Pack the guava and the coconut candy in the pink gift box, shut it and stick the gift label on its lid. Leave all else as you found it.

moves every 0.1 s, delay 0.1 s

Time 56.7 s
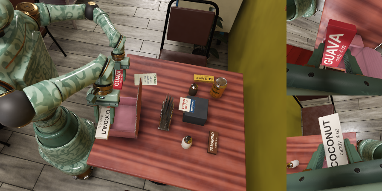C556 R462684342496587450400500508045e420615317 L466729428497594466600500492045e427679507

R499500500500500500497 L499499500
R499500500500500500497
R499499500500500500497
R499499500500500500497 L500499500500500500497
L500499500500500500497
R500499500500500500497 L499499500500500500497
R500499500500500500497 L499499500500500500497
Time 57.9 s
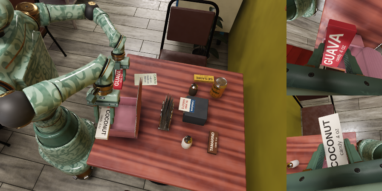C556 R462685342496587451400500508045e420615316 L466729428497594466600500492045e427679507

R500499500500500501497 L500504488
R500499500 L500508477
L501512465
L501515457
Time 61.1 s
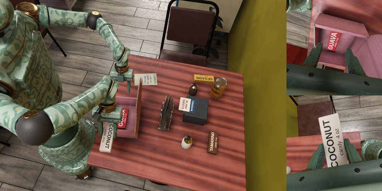C556 R462714338495587450400499508045e429637311 L472732418498594465600499491054e431681498

R502546513500500500497 L512478547499500501500
R503537529 L518478545498500501497
R503525543 L524478543497500501497
R504516550500500499500 L527479538497500501497
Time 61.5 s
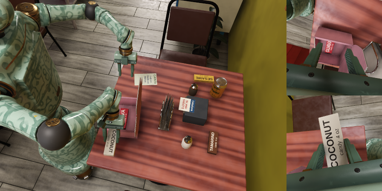C556 R464732346495586450400499508045e437649321 L478722437497593463600500491051e428676508

R504511551 L529480532497500500497
R504510551 L527484525497500500497
R504510551 L520488518498500500497
R503509551 L512492510499500500497
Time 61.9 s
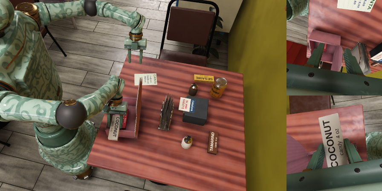C556 R466738368496586450400500509045e443654341 L490715450496591459600500491045e429673507

R503508548 L505497504499499500497
R503507541 L501499501500499499497
R502505529 L499500500500500499497
R501503517501500500500 L499499500500500500497
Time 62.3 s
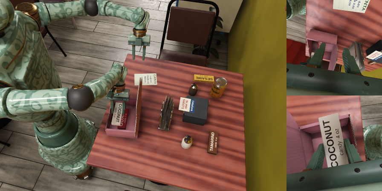C556 R467741387496586450400500509045e443659358 L492714452497591458600500492039e429672507

R501501507 L499499499500500500497
L500499499500500500497
L500500500500500500497
hold
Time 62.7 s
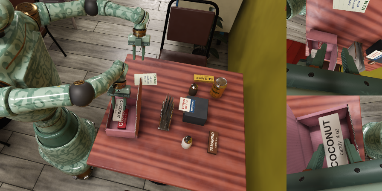C556 R467742390496587450400500509045e443660359 L492714452496590458600500492033e429672507

hold
hold
R500499498
hold
hold
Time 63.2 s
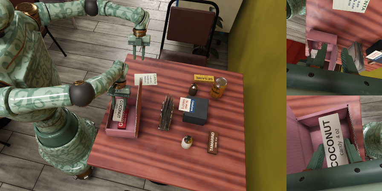C556 R467742390496587450400500509045e443660359 L492714452497590458600500492033e429672507

L499499500
hold
R499500500
R501507500
R504517500
R506527500
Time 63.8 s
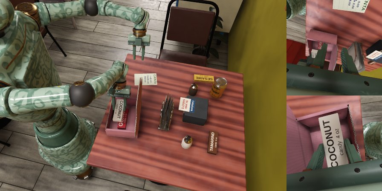C556 R468744389496587450400500509045e443663360 L492714452497590458600500492033e429672507

R507533500
R505530500
R503522500
R501516501
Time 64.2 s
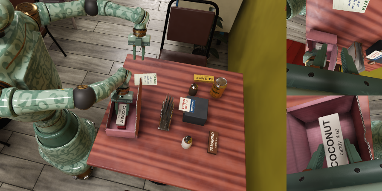C556 R471757390495587450400499509045e441674363 L492714452497591458600500492033e429672507

R500513500500500500510
R499508500500500500509
R499502500
R499491500
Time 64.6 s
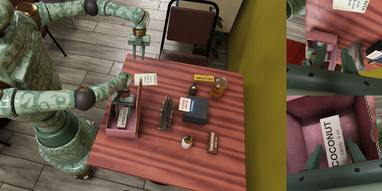C556 R471762390495587450400500509054e440677364 L492714452497590458600500492033e429672507

R498480500
R497467499
R495459497502500500500
R493466489508500499500
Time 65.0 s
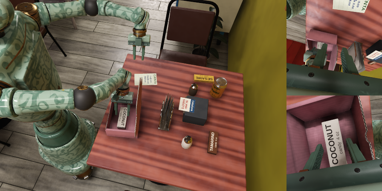C556 R470752390496587451400500508054e442667359 L492714452496590458600500492033e429672507

R492478479514500499497
R492487474517500499500
R492492473518500499500
R491494473518500498500
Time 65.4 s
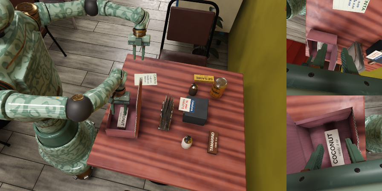C556 R467743381498595469400500508051e442660334 L492714452496590458600500492033e429672507

R492493474518501498497
R492493474517501499500e475502442
R492494473517500499500e471504446
R492494473518500498500e466507448
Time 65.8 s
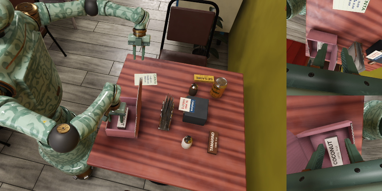C556 R464740370500600496400500509048e432661308 L492713452497590457600500492033e429672507

R492494473518500498497 L499500499
R495492474518500498500 L500499492
R499491475517500499500 L502499483
R504490477517500499500 L504500472
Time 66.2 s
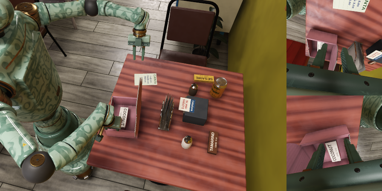C556 R461737359503597523400501509045e415664289 L492713450497590457600500492033e430672505

R509489478518500498497 L505500463
R515487479518500498497 L505499459
R520486480518499498497 L505499461
R527484483518499498500 L504500470
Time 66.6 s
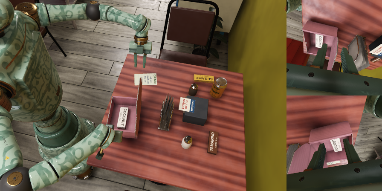C556 R466732349504588548400500509039e406667283 L495713434496591458600500491033e435672493

R532483485518500498497 L503500480
R535482486517500498500 L501499490
R536482487516500498497
R529485491513500499500
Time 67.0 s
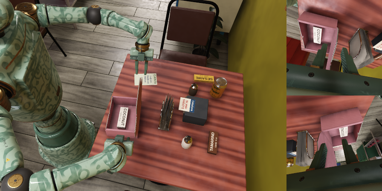C556 R480725343506572569400500508033e410671286 L496714426496591458600500492033e436671488

R520490494509500499500e513512512
R510495497
hold
L499500500
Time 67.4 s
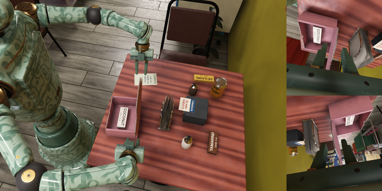C556 R488721340506564576400500508033e414674289 L496713426496591458600500492033e436671488

hold
hold
hold
R501505506500500500497 L499506496500500500497
R502511513500500500497e504513506 L499514492500500500497
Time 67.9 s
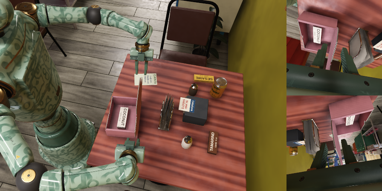C556 R488722341506565576400500508033e414674290 L496714426497590458600500492033e436672488

R503516518500499500497e505519509 L500520490500500500497
R503517520e505517510 L500522489
R502517520500500500497 L499522489500500500497
R501515518 L498519490
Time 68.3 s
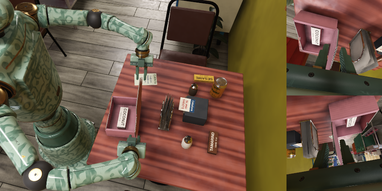C556 R489729349505564576400500507024e416681294 L496723422496590458600500492024e436677483

R501513516500500500497 L498517492500500499497
R501509512 L499513493
R500505507500500500497 L500507497500500500497
L499502499
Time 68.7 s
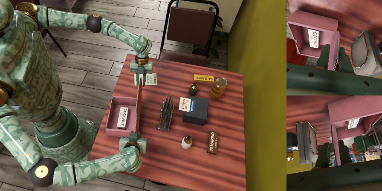C556 R490734355505564576400500507018e418684296 L496730418497590458600500491018e436680481

R499500500500500500497 L499499500500500500496
hold
R500499500500500500497 L500500500500500500497
R500499500 L500500500
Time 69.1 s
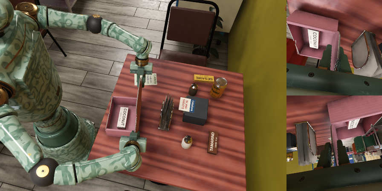C556 R490734355505564576400500507012e418684296 L495730418496590458600500491011e436680481

R499499500500500500497 L499499500500500500497
hold
R499500500500500500497
hold
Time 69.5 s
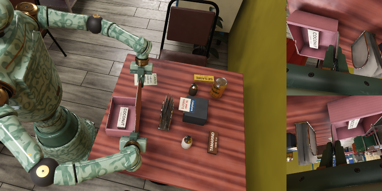C556 R490734355505564576400500507003e418684296 L495730418496590458600500491006e436680481

hold
hold
hold
R498500500500504500500 L499500500500496500500
R497500501500508500500 L498500500500492500500
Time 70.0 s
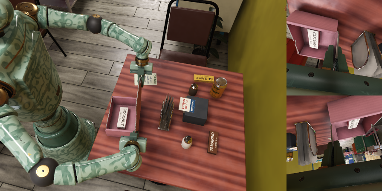C556 R490734355507564576400500509003e417684295 L495730418497590457600500494006e436680481

R495500501500513500500 L495499500500488500500e498498516
R494500501500516500500 L494499500500484500500
R494500501500518500500 L494499500500482500500
R494500502500518501500 L494500499500482500500
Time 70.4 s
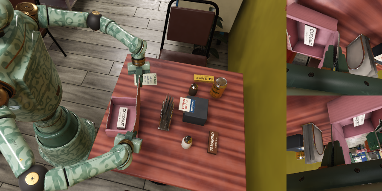C556 R487734355524564573405501531003e409682288 L493730418507591458599500516006e435679489

R494500502500518501500 L495500499500482500497
R494500503500518500500 L495500498500482500500
R494500503500519500500 L495500499500481500505
R495500503500518501500 L495500498500481500500
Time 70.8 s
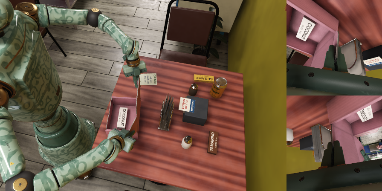C556 R485734357543564563417500556004e403678283 L491730418518590461591499542006e433679493

R495500504500518501500 L495499497500482501500
R495500505500518500500 L496499497500482501497
R495500505500518500500e498504500 L496499496500481500500
R495500505500518501500 L496499497500481500504
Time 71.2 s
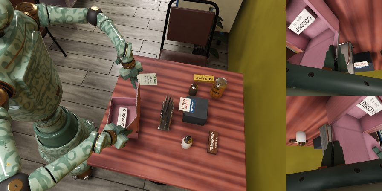C556 R483734358558565550434501575003e402678282 L490730416528591468576500565003e434677494

R496500505501518500500 L496499497500482500500
R497500505501519500500 L496500496500482500500
R498500506501519500500 L497500495500481500500
R498500506500519500500 L497500495500481500500
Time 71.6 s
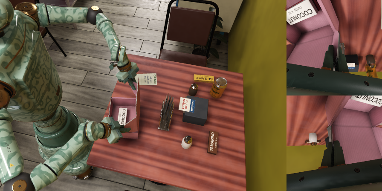C556 R481734361569564532458500591003e402684285 L488730415536590477555500583006e435675492

R499500506501518500500 L497499496500481500500
R499500506501518500500 L498499496500481500500
R499500507500518501500 L498499495500482500500
R499501507500518501500 L498500495500482500500
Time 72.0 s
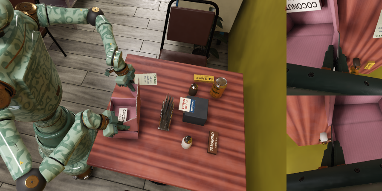C556 R481734363575564512484500599003e407693292 L487730413541591487531500595006e436674486

R499501506501518500500 L499500496500481500500e504492483
R499501506501518500500 L499499495500481500500
R499502506500518498500e513519526 L499499495500481500500
R498503506500516496500 L498500496500483498500
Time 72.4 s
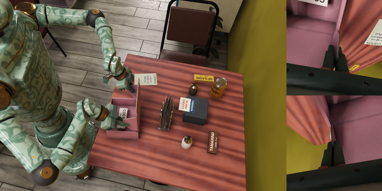C556 R480734366577563492511500599003e413701302 L487730411542591498503500600006e438671479

R494505504500510490500 L494502498499488492500
R491508502499504485500 L490504500499493486500
R489509500498500483500 L487506501498497483500
R490509500497499482500 L487506502498500482500
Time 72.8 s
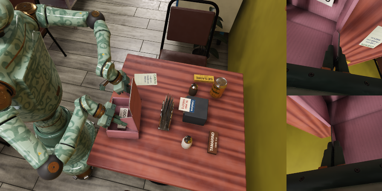C556 R478736367585550485519497598003e411707306 L484731410555583503492502600006e438672478

R491510499497498482500e490506497 L488508502499501482500
R491511498496496483500 L488509502500501482500
R492510497495494485500 L489509502500502482500
R492510496494493486500 L490509502500503484500e496515500
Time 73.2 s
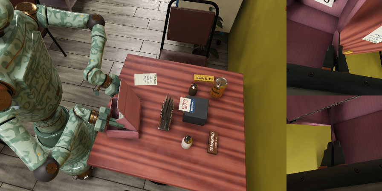C556 R474740367597522489512497599003e406710304 L479735411578563499496506600006e436679480

R494508497495495490500 L492508502500503488500e497511499
R497505498496497494500 L495506501501502492500
R499503499498499497500 L497503501501501496500
hold
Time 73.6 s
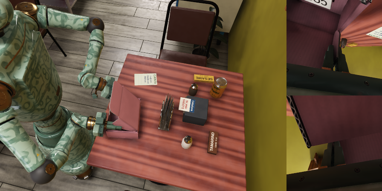C556 R472742366599510495505500600003e404710303 L477737411586552496501506600006e435682480

R500500499
hold
L499500500500499500516
hold
hold
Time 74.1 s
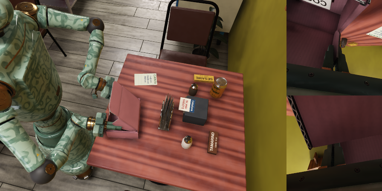C556 R472742366599510495505500600003e404710303 L476738411586551497500506600021e435683480

L500500500
L499499501
L491494501
L481488502
